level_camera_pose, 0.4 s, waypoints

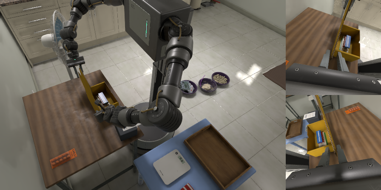R -389 872 882, 33 64 -70, -91 0 -42, 23. L -214 873 598, -48 64 60, 78 0 63, 23. Base. Camera 1827, 3 77 64, 100 -4 0
R403718471533564430409500458023 L446718400452564560578500563023 B500500500

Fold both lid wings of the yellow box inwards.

R404719470533564431410500457023 L446719401453564561579500561023
